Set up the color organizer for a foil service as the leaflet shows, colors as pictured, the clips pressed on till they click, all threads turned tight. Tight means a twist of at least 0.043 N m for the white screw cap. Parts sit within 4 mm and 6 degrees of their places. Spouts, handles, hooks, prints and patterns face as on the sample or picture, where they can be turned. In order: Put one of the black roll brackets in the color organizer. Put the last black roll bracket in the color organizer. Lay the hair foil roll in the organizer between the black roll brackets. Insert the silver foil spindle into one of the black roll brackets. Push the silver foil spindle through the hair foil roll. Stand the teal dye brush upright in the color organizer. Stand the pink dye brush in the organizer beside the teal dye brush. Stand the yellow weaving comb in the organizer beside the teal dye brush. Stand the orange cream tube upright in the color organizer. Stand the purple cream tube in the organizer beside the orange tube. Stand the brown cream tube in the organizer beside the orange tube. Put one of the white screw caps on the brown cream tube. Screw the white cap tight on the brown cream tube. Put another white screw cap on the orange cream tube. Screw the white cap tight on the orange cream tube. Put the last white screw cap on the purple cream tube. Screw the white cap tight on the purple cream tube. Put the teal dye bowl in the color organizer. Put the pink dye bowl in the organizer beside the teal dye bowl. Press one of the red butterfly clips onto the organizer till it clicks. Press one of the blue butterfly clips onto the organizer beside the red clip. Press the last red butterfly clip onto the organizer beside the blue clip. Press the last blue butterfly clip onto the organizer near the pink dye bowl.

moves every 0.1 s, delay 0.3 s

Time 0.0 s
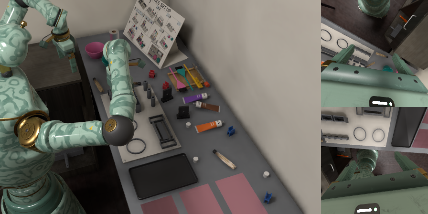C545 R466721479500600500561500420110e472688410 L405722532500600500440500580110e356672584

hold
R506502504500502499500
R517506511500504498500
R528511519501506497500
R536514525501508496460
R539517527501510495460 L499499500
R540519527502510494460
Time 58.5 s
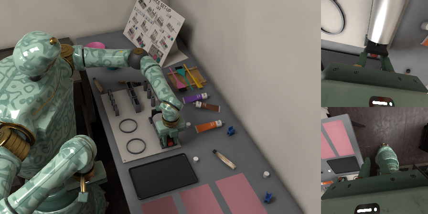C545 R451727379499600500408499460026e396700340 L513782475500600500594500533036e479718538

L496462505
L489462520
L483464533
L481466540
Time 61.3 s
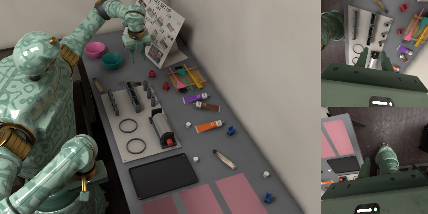C545 R452727379500600500409500459026e398700340 L477728546500600501594500534036e437696601

B504499547
B504500554
L499500501 B505500559
B506499565
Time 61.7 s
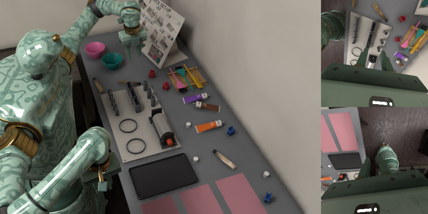C545 R462727387500600500413500451026e411700343 L472728555500600501591500543036e427696606

B507499570
B507499574
B507499578
B507499581
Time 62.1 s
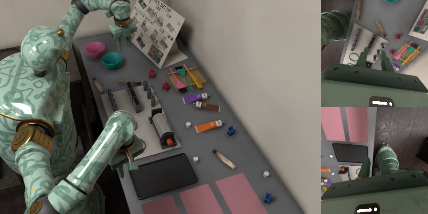C545 R478727403500600500423499437026e436700351 L459729571500600501582500557036e407696613

B507500585
B507500586
B508499587
B508499587
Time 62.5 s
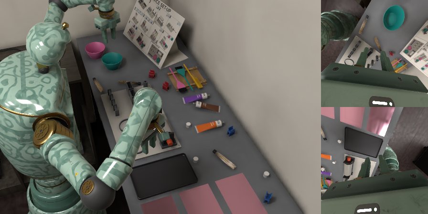C545 R495727428500600500439499421026e465700368 L440729588499600501567500574036e379696617

B508499588
B508499587
B508499585
B507500583
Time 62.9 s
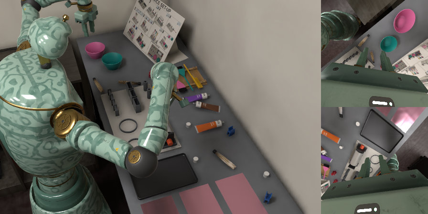C545 R507727460500600499460499408026e493700395 L413729601499600500547500588036e347696614

B507500580
B507499576
B506499572
B506499568
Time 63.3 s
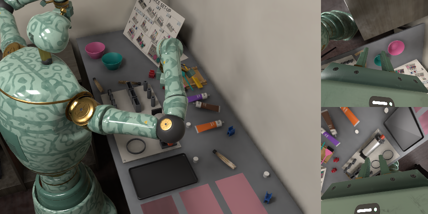C545 R510727494500600499484499401026e513700427 L385729607499600500523500597036e317696604

B505499563
B505499556
B505500551
B504500545
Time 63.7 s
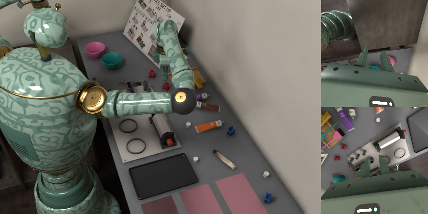C545 R506727522500600499505499400026e523700457 L360729606499600500502500600036e294696589

B503500537
B502500529
B502499522
B501499515
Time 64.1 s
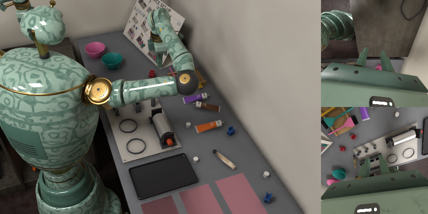C545 R500727542500600499520499402026e526700480 L343729603499600500487500599036e280696575

hold
hold
hold
hold
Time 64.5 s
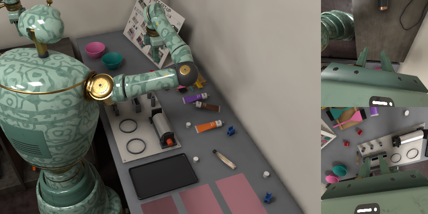C545 R496727550500600499527499404026e527700491 L335729600499600500480500598036e275696569

hold
R503502502499509500500
R506505505498520499500
R508508508498529498500
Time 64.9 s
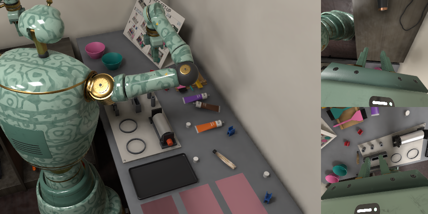C545 R496727550500600499527499404026e527700491 L335729600499600500480500598036e275696568

R510509510498535498500
R511509510498537497500
R511509510498537497500
R510510510498537496500
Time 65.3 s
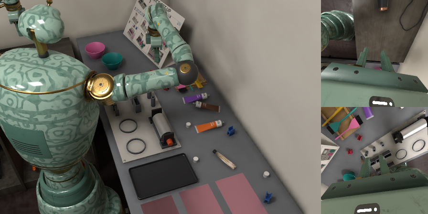C545 R499729553501600497497497400026e527701493 L335729600499600500480500598036e275696568

R511510510498537496500
R511510510498537496500
R511511510499537495500e498501509
R511511510499537494500e498499508
